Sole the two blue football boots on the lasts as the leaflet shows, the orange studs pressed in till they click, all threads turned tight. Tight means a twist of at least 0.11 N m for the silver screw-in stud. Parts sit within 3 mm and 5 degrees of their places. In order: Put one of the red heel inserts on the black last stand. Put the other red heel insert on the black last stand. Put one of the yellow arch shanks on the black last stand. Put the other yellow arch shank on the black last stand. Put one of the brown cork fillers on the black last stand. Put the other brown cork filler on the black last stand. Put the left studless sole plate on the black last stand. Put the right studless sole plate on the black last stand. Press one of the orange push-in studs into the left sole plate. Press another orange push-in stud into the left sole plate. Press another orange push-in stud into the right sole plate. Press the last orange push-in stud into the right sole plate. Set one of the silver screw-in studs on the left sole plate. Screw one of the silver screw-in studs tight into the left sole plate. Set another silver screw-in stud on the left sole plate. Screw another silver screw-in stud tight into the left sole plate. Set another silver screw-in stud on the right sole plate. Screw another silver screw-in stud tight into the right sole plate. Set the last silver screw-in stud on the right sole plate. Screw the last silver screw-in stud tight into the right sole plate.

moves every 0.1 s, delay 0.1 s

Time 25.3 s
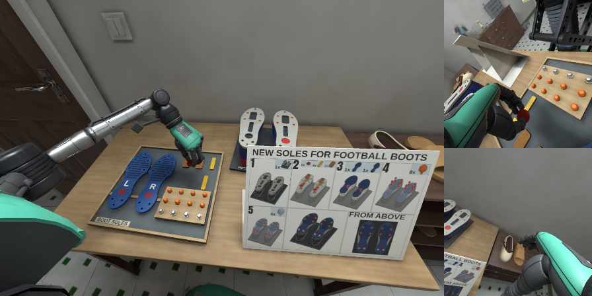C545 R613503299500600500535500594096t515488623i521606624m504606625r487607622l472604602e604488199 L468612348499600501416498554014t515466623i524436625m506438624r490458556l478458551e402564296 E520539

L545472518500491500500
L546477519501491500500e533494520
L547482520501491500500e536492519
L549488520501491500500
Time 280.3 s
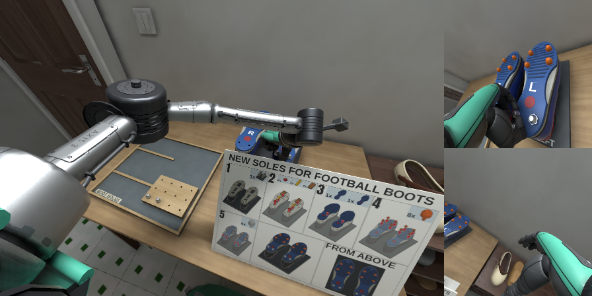C545 R613503299499600500535500594096t515488623i521606624m504606625r487607622l472604602e604488199 L537606344500600501513501401004t518468606i518441608m506457574r490460566l479461559e455543315 E520539

L500500500499556500500t501490495i502512494m500500497r500500497e457493501
L500499500500554500500m500500497r500500497l501500498
L500500499500548499500m500500497l500500498e475491498
L500500499500542499500m500500497r500500497l500500498
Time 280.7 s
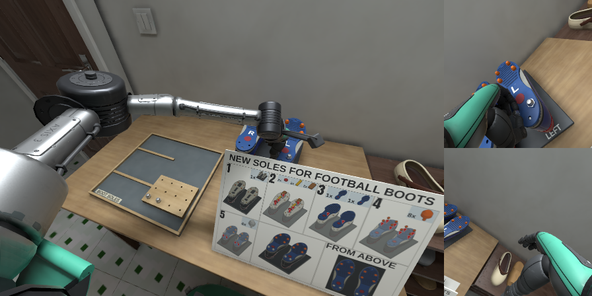C545 R613503299500600500535500594096t515488623i521606624m504606625r487607622l472604602e604488199 L538606344499600500437500423004t518467606i518441608m506457570r490460562l479460556e438540316 E520539

L500500500500539499500
L500500500500538499500m500500497r500499497l500499498
L500500500500537499500
L500500500500532499500m500500497l500499498
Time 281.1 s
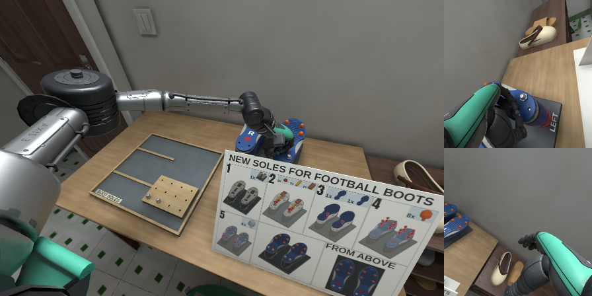C545 R613503299500600500535500594096t515488623i521606624m504606625r487607622l472604602e604489199 L538606344500600501404500472003t518467606i518441608m506456566r490460559l479460554e435540316 E520539

L500500500499522499500m500499498r499499498l500499498
L500500500499511500500t500495498i501507497m500500499r500500499l500500499
Lt500499500i500501500m500500501r500500501l500500501
Lt500501500i500499500
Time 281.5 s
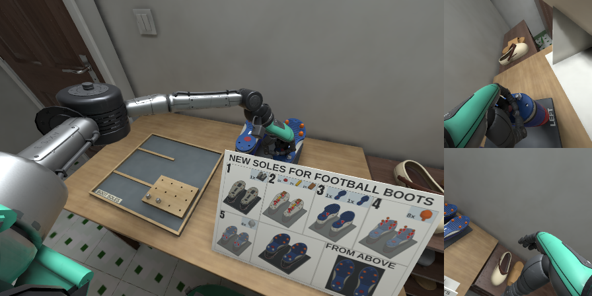C545 R613503299500600500535500594096t515488623i521606624m504606625r487607622l472604602e604489199 L538606344501600500400501506004t518467606i518441608m506456564r490459557l478459551e437545316 E520539

L500500500500500500500t500502500i500498500r500500501
L500500500500494500500t500503500i500498500m500500501e498493501
L500500500500479500500t500503500i500497500
L499499500500468500500t499506500i499493499m500500503r500500502l500500502
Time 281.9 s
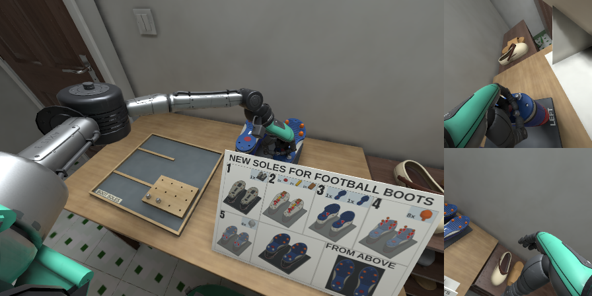C545 R613503299500600500535500594096t515488623i521606624m504606625r487607622l472604602e604488199 L538606344501600500400501503007t518469606i518439609m506456565r490459558l478459553e437544316 E520539

L499499499500464500500t499504500i499493499m500500506r500501504l500500503e494491500
L500499499500462500500t499502500m500500506l501502505e499502500
L500500500500460500500i500499500m500500506r500502503
L500499500500456500500r500500502l501501503
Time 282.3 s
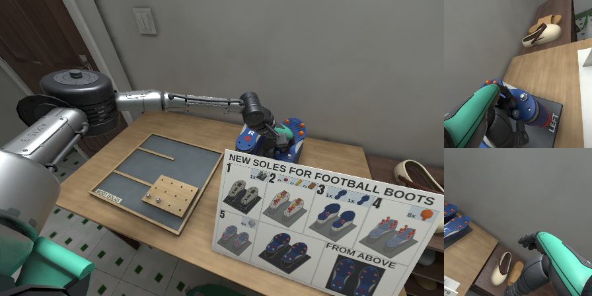C545 R613503299500600500535500594096t515488623i521606624m504606625r487607622l472604602e604488199 L538606344500600500411500454015t517474606i517432607m506456570r490460562l478460556e435540316 E520539

L500499499500450500500r500500502l500500502
L500499499500445500500m500500501e534506501
L500499500501444500500r500500502
L500500499500444501500e549507496
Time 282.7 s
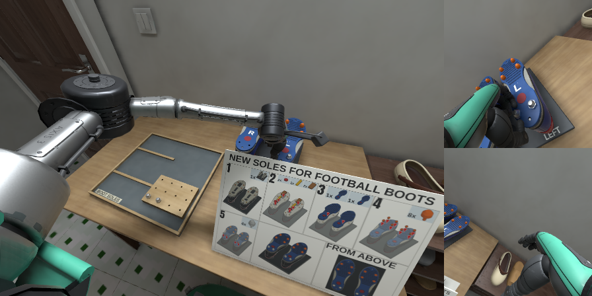C545 R613503299500600500535500594096t515488623i521606624m504606625r487607622l472604602e604488199 L537605344502600500463500407014t517474606i517432608m506457574r490461564l479461559e443542316 E520539

L500501498500444501500r500499502
L500500498500456502500t500495500i500505500
L500501498499474502500
L500500499499488501500i500505500
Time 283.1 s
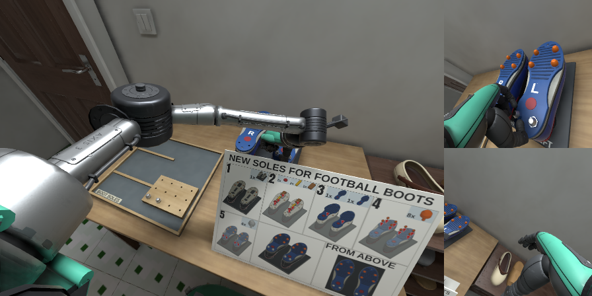C545 R613503299500600500535500594096t515488623i521606624m504606625r487607622l472604602e604488199 L537606344502600501537500407013t517473606i517433608m506457574r491460566l479461559e461546314 E520539

L499500499i501505500
Li501505500
Lt501499500i501505500
Lt500497500i500501500
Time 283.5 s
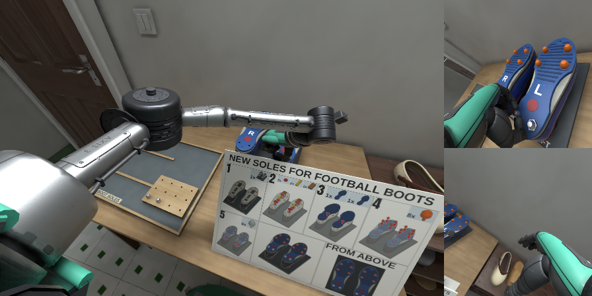C545 R613503299500600500535500594096t515488623i521606624m504606625r487607622l472604602e604488199 L537606343501600500547500412006t517469607i518439608m506457574r490460567l479461559e464547313 E520539

L500500500500514500500t500501499i500501499e489494504
L500500500500536500500t500497498i500505497m500500499r500500498l500500499
L499501500500550500500t501493496i502510495m500500497r500500497l500500497
L499500500500555500500t501490495i502511494l501500497e452491506
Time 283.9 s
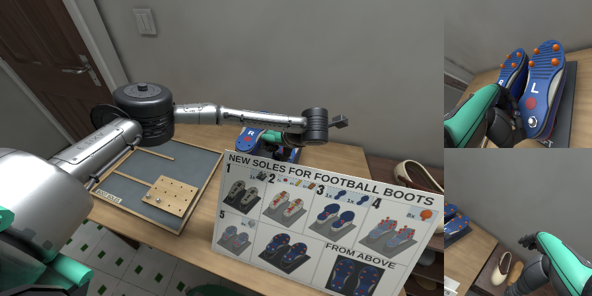C545 R613503299499600500535500594096t515488623i521606624m504606625r487607622l472604602e604488199 L537606344501600500524500403005t517468606i518440608m506457574r490460566l479461559e458545315 E520539

L500500500500556500500m500500497r500500497
L500500500500556499500t501490495i502511494m500500497r499500497l501499498e458492500
L500500500500552499500m500500497l500500498
L500500500500546499500i502512494m500500497r500500497l500500498e481491499
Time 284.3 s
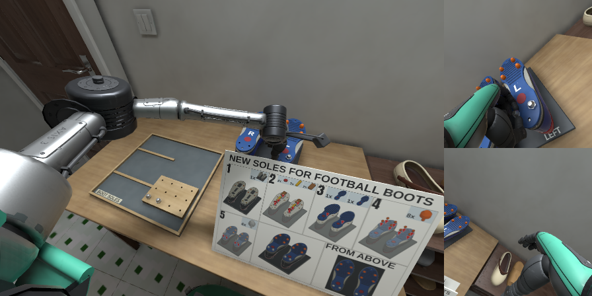C545 R613503299500600500535500594096t515488623i521606624m504606625r487607622l472604602e604489199 L538606344500600500446500416004t517467606i518440608m506456570r490460562l479460556e440541316 E520539

L500500500500542499500m500500497l500500498
L500500500500539500500m500500497r500499497l500499498
L500500500500537500500
L500500500500536499500m500500497r500499498l500499498
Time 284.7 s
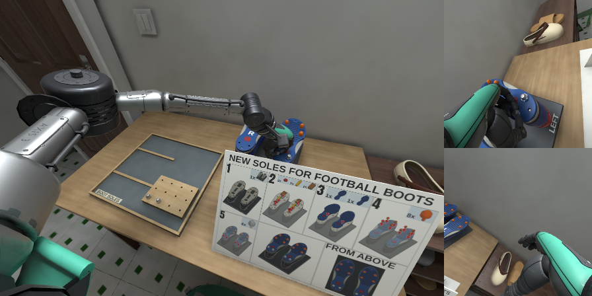C545 R613503299500600500535500594096t515488623i521606624m504606625r487607622l472604602e604489199 L538606344500600501406500465004t518467606i518440608m506456566r490460559l479460553e435539316 E520539

L500500500500528499500
L500500500499517499500t501492496i502510495m500499499r500499499
Lt500497499i501504499m500500501r499500500l500500501
Lt500501500i500499500r500500501
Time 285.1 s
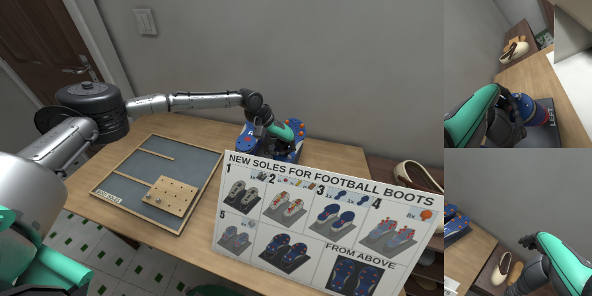C545 R613503299500600500535500594096t515488623i521606624m504606625r487607622l472604602e604489199 L538606344501600500400501505004t518467606i518441608m506456563r490459557l478459552e437545315 E520539

L500500500500500500500
L500500500500499500500t500503500i500498499
L500500500500487500500t500503501i500498500
L499500500500472501500t500506501i499494500m500500502r500501501l500501501e492481501
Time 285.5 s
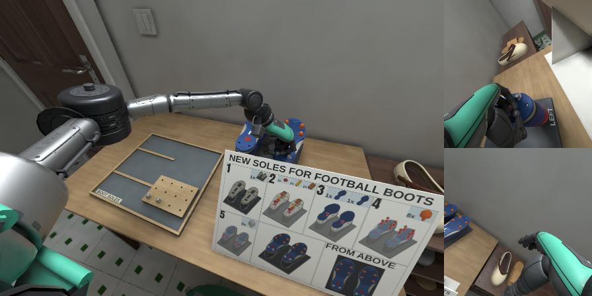C545 R613503299500600500535500594096t515488623i521606624m504606625r487607622l472604602e604489199 L538606344501600500400501505006t518468606i518439608m506456565r490459558l478459553e437545316 E520539

L499499500500465500500t500504500i499494500m500500505r500502503
L499499499500463500500i499494499m500500506r500502503l500500502e498487501
L500500498500462500500i500498499m500500506r500500502l501502503
L500500500500461500500m500500505r500500502l501502503
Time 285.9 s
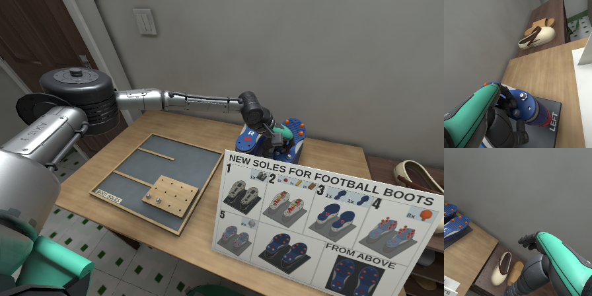C545 R613503299500600500535500594096t515488623i521606624m504606625r487607622l472604602e604488199 L538606344500600500408500460014t518474607i517433608m506457569r491461561l478460554e435538316 E520539

L500499500500455500500r500500502l501502503
L500499499500448500500l500500502e528504502
L501499499501444500500r500500502
L500499500501444501500l500500501e546506498
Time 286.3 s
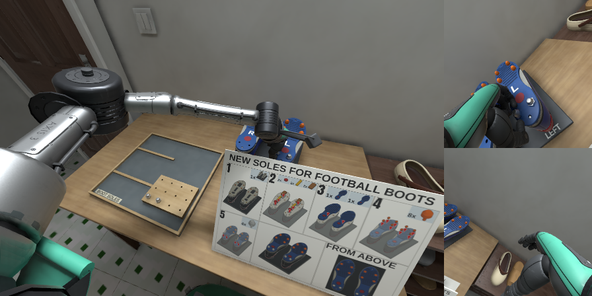C545 R613503299500600500535500594096t515488623i521606624m504606625r487607622l472604602e604488199 L537606343501600499452500412015t518474606i517432607m506457574r491461563l479462557e441539316 E520539

L500500499500444501500r500500502l500500501
L500500498500447501500t500497500i500502501r499499502l500499502e548509491
L500501498499463501500t500495500i500504501
L500500498499480501500i501505500
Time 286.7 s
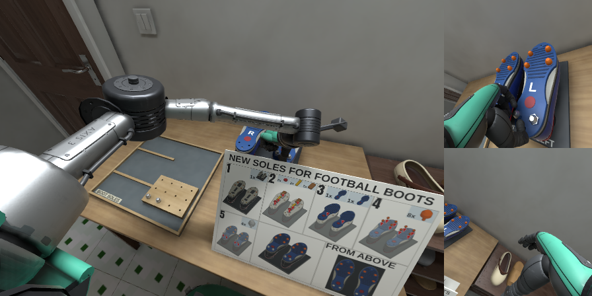C545 R613503299500600500535500594096t515488623i521606624m504606625r487607622l472604602e604488199 L537606344502600501530500405014t518473606i517432607m506457574r490461565l478462559e460542314 E520539

L499500499i501505500
L499499499500498501500i501505500
Lt500499500i500505500
L500500500500503500500t500498500i500505500
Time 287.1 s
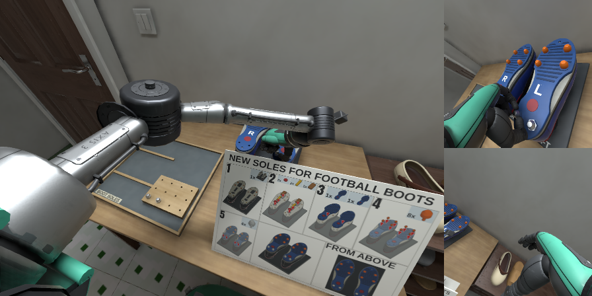C545 R613503299500600500535500594096t515488623i521606624m504606625r487607622l472604602e604488199 L537606343501600501547500412006t518469607i518438608m506457574r490460566l478461560e465544313 E520539

L500500500500522500500t500497500i500500499
L500500500500543500500t500498498i501504497r500500499l501500499e463490509
L500500500500553500500t501494496i502508495m500500497r500500497l501500497
L500500500500555500500t501491495i502511494e454491505
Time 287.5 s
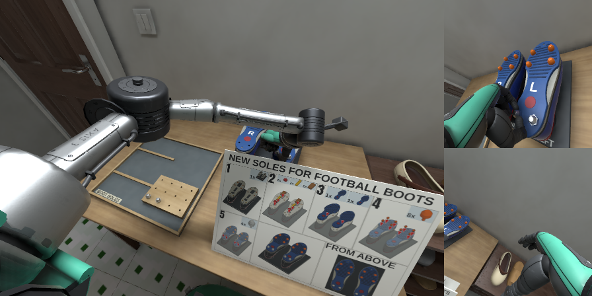C545 R613503299499600500535500594096t515488623i521606624m504606625r487607622l472604602e604488199 L537606344501600501517501401005t518468607i518440608m506457574r490460566l478461560e457542315 E520539

L500500500500556500500i502510495m500500497r500500497
L500499500500555500500t501490496i502511495m500500497r500500497l501500497e462494499
L500500500499549499500m500500497e475492499
L500500499499543499500m500500497r500500497
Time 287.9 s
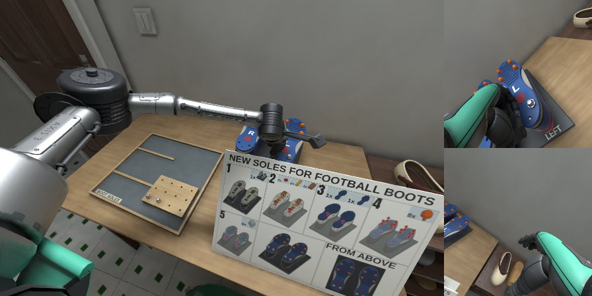C545 R613503299500600500535500594096t515488623i521606624m504606625r487607622l472604602e604488199 L538606344500600501440500420004t518467606i519441608m506457570r490460562l479461557e439539316 E520539

L500500499500540499500t501490495m500500497r500499497l500500498e491497499
L500500500500538499500
L500500500500537500500m500500497r500499497l500500498
L500500500500533500500
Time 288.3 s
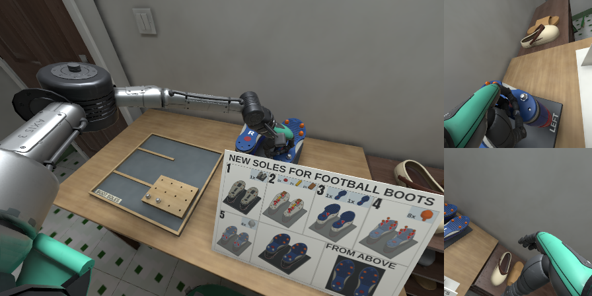C545 R613503299500600500535500594096t515488623i521606624m504606625r487607622l472604602e604488199 L538606344500600501405500469003t517467606i520441608m507456566r490459559l479460554e435537316 E520539

L500500500499524499500
L500500499499514499500t501494497i500508497l500499499
Lt500498499i500502499m500500501r500500501l500500501
Lt500501500i500499500l500500501
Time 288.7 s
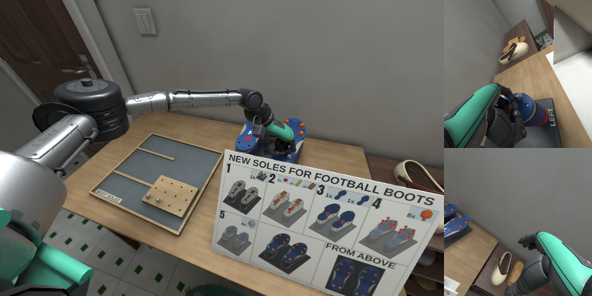C545 R613503299500600500535500594096t515488623i521606624m504606625r487607622l472604602e604488199 L538606344501600500400501505003t518467606i519441608m507456564r490459557l479460552e437543316 E520539

L500500500t500502500i501498500
L500500500500496500500t500503500i501498500
L500500500500483501500t500503500i500497500
L499500500500471501500t499506501i499492500m500500502r500500502l500500501e493478501
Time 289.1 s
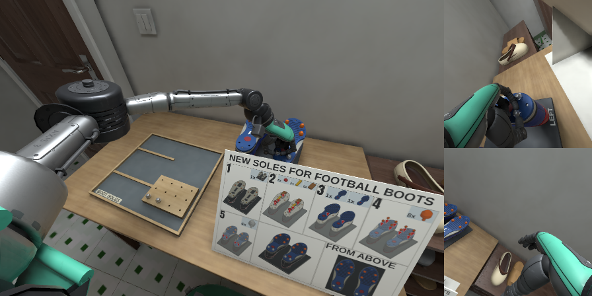C545 R613503299500600500535500594096t515488623i521606624m504606625r487607622l472604602e604488199 L538606344501600500400501504006t518469606i520439608m507456565r490459558l478460553e437543316 E520539

L499499499500465500500t499504500i498493500m500500505r500502503l501501504
L499499499500464500500t500502500i499494500m500500506r500502503e497494500
L500499499500462500500i498497499m500500506r500501503l500500504
L500500500500459500500i499500500
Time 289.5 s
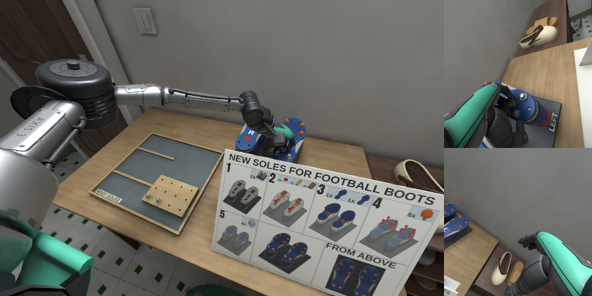C545 R613503299500600500535500594096t515488623i521606624m504606625r487607622l472604602e604488199 L538606344500600500409500458015t517474607i518432608m507457570r490461561l479461556e435536316 E520539

L500499500501453500500i499501500r500500502l500500502
L500499500501447500500i500502500m500500501r500500502
L501500500500444500500
L500500500500444501500e546508497
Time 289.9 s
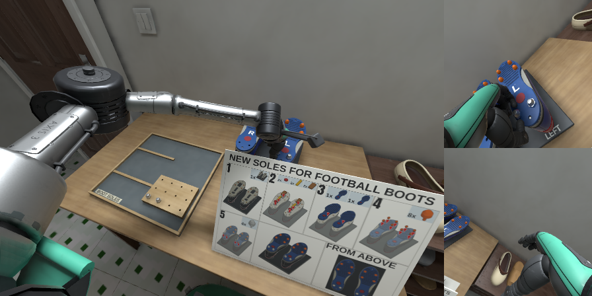C545 R613503299500600500535500594096t515488623i521606624m504606625r487607622l472604602e604488199 L537606344501600500456501410014t517474607i517432608m507457573r490461564l478461559e442539316 E520539

L500500499500444501500r500499501
L500499498500450501500t500497500i500504500r500499502
L500501497500466502500t500496500i501505500r500499501
L499500498499483501500e518501496
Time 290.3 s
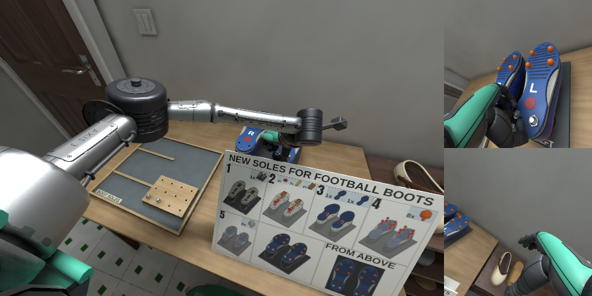C545 R613503299500600500535500594096t515488623i521606624m504606625r487607622l472604602e604488199 L537606344502600501533500405013t517473607i517433608m507457574r490460565l479461559e460544314 E520539

L499500499499493501500t500497499i501505500
Li500505500
Lt500498500i500505500
Li500505500
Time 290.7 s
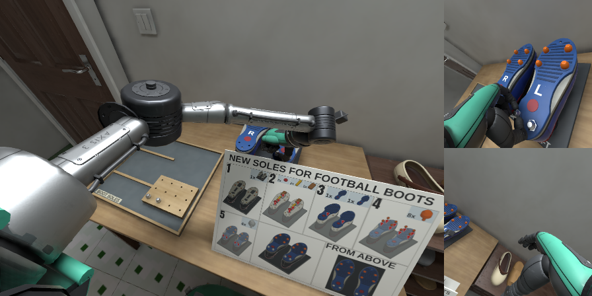C545 R613503299500600500535500594096t515488623i521606624m504606625r487607622l472604602e604488199 L537606343501600500548500412006t517469606i518439608m507457574r490460566l479461559e465544313 E520539

Lt500499499i500502498
L500500499500501500500t500495497i501506496m500500497r500500497l500499498
L500501499500517500500t501491495i502509494l501500497
L500501500500538500500m500500497r500500497l501499497
L500500501500551500500t501490496i502512495m500500497r500500497l501499498e455490509
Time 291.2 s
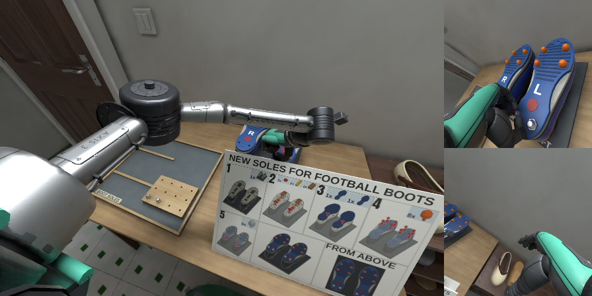C545 R613503299500600500535500594096t515488623i521606624m504606625r487607622l472604602e604488199 L537606343501600500539500408004t518467606i518440607m507457572r490460564l479461557e462543314 E520539

L500501501500555500500m500500497r500500497l501499498
L500501500500556500500m500500497r500500497l500500498e454492503
L500501500500556500500m500500497r500500497l500500498
L500501500500551499500e469495498
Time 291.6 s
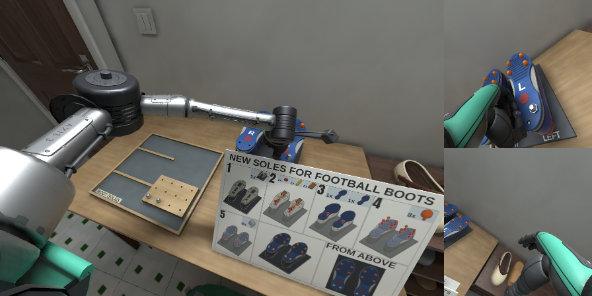C545 R613503299500600500535500594096t515488623i521606624m504606625r487607622l472604602e604488199 L538605344500600500463500407003t518467606i518441608m507457568r490460560l479460555e444539316 E520539

L500501499499545499500m500500497r500499497l500499498e481491498
L500501499500541500500
L500501500500538500500
L500501500500537499500i503512493m500499498r499499499l500499499
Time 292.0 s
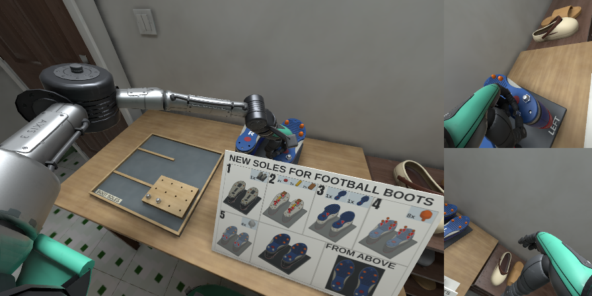C545 R613503299500600500535500594096t515488623i521606624m504606625r487607622l472604602e604489199 L538606344500600500412500452003t518467606i518441608m507457565r491459557l479459552e436537316 E520539

L500501500500536499500
L500501500500528499500
L500501499499517499500t501492496i500510494r500499499
L500501498500507500500t500497499i499504498r500499500
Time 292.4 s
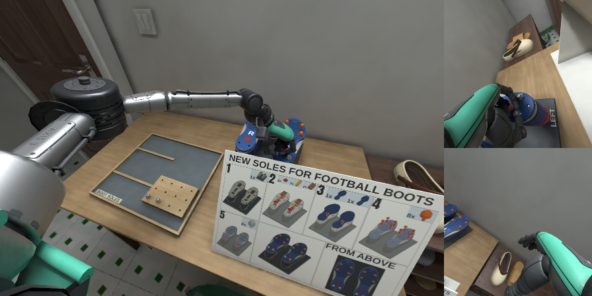C545 R613503299500600500535500594096t515488623i521606624m504606625r487607622l472604602e604489199 L538606344501600501400501500004t518467606i521441608m507456563r490458556l478458551e437543316 E520539

Lt499500500i499499500r500501500
Lt500501500i500499500r500501500
Lt500502500i500498500
L500501499499488501500t500503500i500497500e497490501
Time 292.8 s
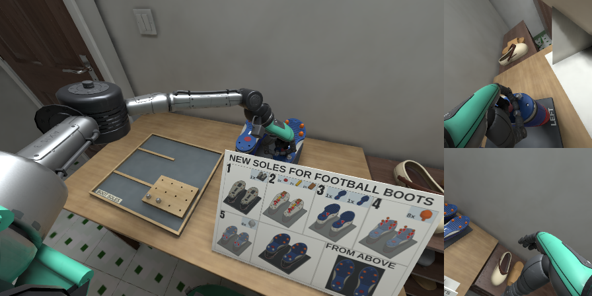C545 R613503299500600500535500594096t515488623i521606624m504606625r487607622l472604602e604489199 L538606344501600501400501506005t518468607i520440608m507456563r490459556l478458551e438544316 E520539

L499501499499473501500t499506500i500493500m500501502r500500501l500501501
L499500500500465500500t499508501i499491500m500501506r500501502
L499499499500464500500t499504500i498492500m500502507r500501506l501503504e496490500
L500499499500463500500t500501500i497495500m500500506r500501504l501502506e500504500
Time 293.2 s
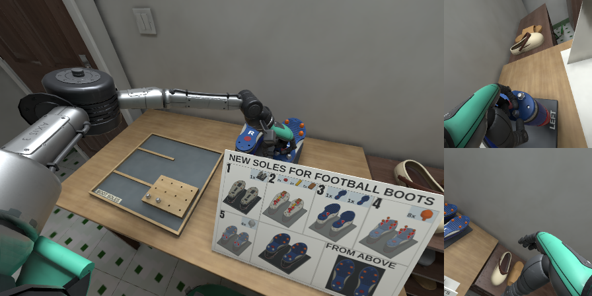C545 R613503299500600500535500594096t515488623i521606624m504606625r487607622l472604602e604488199 L538606344500600500403500474013t517474607i520434608m507457565r490459557l478459552e435538316 E520539

L500500500500461500500t500498500i498499500m500500505r500500503l500500504
L500500500500455500500t500499500i499502500m500499504r500499504l500500503
L500499500500448500500l500500502
L500499500501445501500i500502500l501501502e538505501
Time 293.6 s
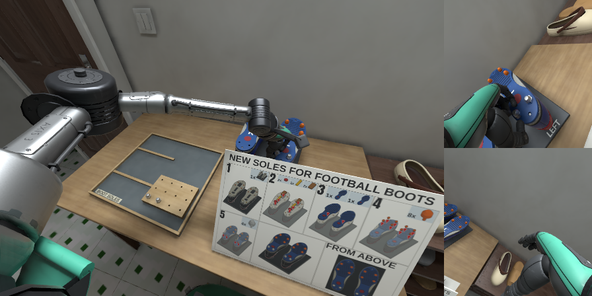C545 R613503299500600500535500594096t515488623i521606624m504606625r487607622l472604602e604488199 L538606344501600499434500425015t517474607i517431608m507457572r490460562l478460557e437539316 E520539

L500500500501444501500r500500502
L500500500500444501500l500500501e549507495
L500500499500446501500t500498500i500502500
L500499498500461501500t501495500i501505500
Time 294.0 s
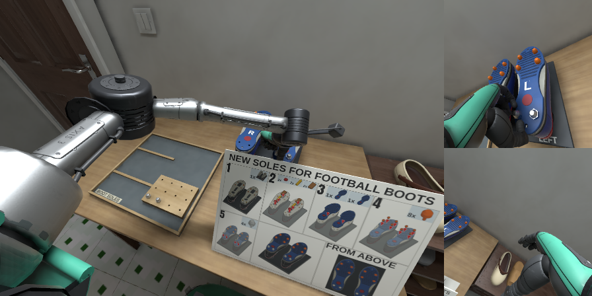C545 R613503299500600500535500594096t515488623i521606624m504606625r487607622l472604602e604488199 L537606344502600500509500400015t517474607i517433608m507456574r490460566l479461559e454542315 E520539

L499500498499478501500
L498500499499491501500i500505500
L499500499t500498500i500505500
Li501505500
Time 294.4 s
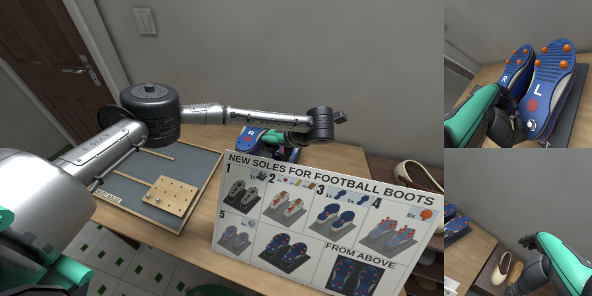C545 R613503299500600500535500594096t515488623i521606624m504606625r487607622l472604602e604488199 L537606343502600501547500412008t518470607i518438608m507456574r490460566l478461560e464545313 E520539

L500500500500502501500t500498500i501505500
L500500500500520501500t500500499i500502499e484493505
L500500500500541500500t500496497i500505497m500500499r500500498l501500498
L500500500500553500500t501492495i502509494m500500497r500500497e454489508
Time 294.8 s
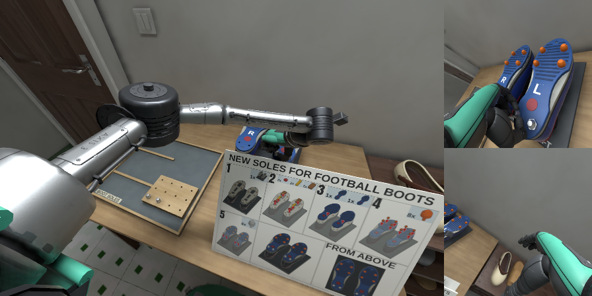C545 R613503299500600500535500594096t515488623i521606624m504606625r487607622l472604602e604488199 L537606344500600500536500407005t518468607i518441609m507456574r490460566l478461560e462544314 E520539

L500499500500555500500t501490495i502510494l501500497
L500499500500555499500t501490496i502512494m500500497r500500497e455492502
L501499500500555499500m500500497r500500497l501500497
L501499499500550499500m500500497e472493499
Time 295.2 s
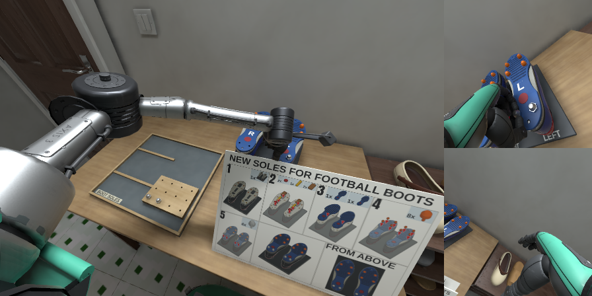C545 R613503299500600500535500594096t515488623i521606624m504606625r487607622l472604602e604489199 L538606344500600500459500409004t519467606i518441608m507456571r490460563l479461557e443540316 E520539

L500500499499544499500t500490495m500500497r500500497l500500498
L500500499499540500500m500500497l500500498e492495499
L500500500500538500500
L500500500500537499500m500500497r500499497l500499498
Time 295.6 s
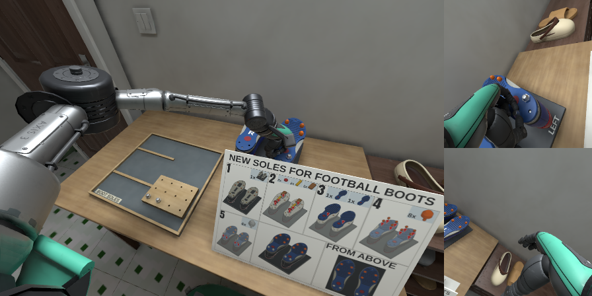C545 R613503299500600500535500594096t515488623i521606624m504606625r487607622l472604602e604488199 L538606344500600500411500455004t518467606i518441608m507456567r490460559l479461554e435538316 E520539

L500500500500534499500
L500500500500525499500
L500500500500515499500t500493496i502509495m500499499
Lt500498499i501503499m500500501r500500501
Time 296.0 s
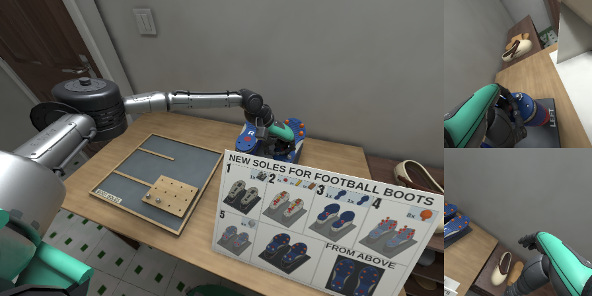C545 R613503299500600500535500594096t515488623i521606624m504606625r487607622l472604602e604488199 L538606344501600501400501501004t518467606i518441609m507456564r491459557l479460552e437543316 E520539

Lt500501500i500499500l500500501
Lt500502500i500498500
L500500500500497500500t500503500i499498500
L500500500500484501500t500503500i500498500
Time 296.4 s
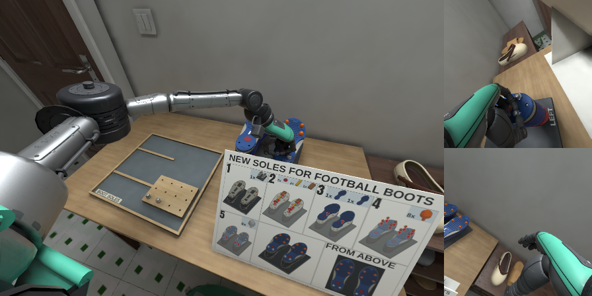C545 R613503299500600500535500594096t515488623i521606624m504606625r487607622l472604602e604488199 L538606344501600501400501506005t518468607i518440609m507456565r491459558l479460553e437544316 E520539

L499500500500470501500t500506501i499492499m500500502r500501502l500501501e493478501
L499500499500464500500t499504500i499491499m500500505r500502503l500500502e492483500
L499499499500463499500m500500506r500501506l500500502e496498500
L500499499500461500500i500498500m499500506l500499504
